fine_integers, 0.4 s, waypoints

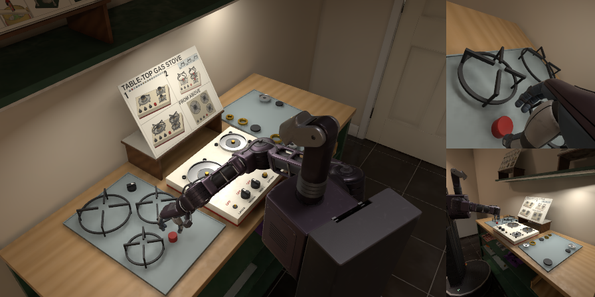R 404 219 864, 0 0 -100, 76 65 0, 42, tips 12 12 105, 20 67 106, 5 66 105, -8 34 56, -18 33 50. Base. Camera -372 504 1873, 65 -41 -64, -53 -85 0
40407,21850,86413,-13141,-28530,-8,4164,1242,1211,10460,1983,6650,10556,538,6621,10519,-824,3365,5593,-1808,3270,5050,0,0,0

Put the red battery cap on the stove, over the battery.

40349,21805,84142,-13121,-28541,-80,4178,1254,1163,10436,1985,6633,10555,541,6611,10520,-830,3365,5603,-1792,3268,5056,6,6,-2
